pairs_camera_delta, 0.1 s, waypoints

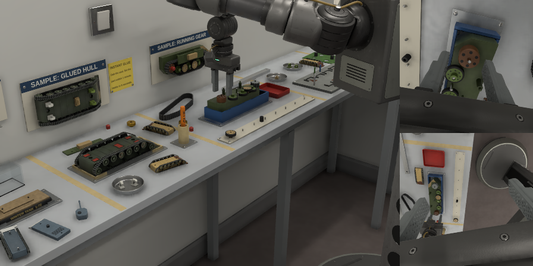R 430 -587 1698, 2 91 42, 92 15 -37, 110. L 73 -141 1701, 1 91 42, -74 -27 61, 47. Base. Camera 694, -2 -91 -42

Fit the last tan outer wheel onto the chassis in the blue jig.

R: position x=+0 y=+0 z=+0 rotation rx=+0.1 ry=-0.2 rz=-0.2 | L: position x=+8 y=+24 z=-51 rotation rx=-0.1 ry=+0.0 rz=-0.2
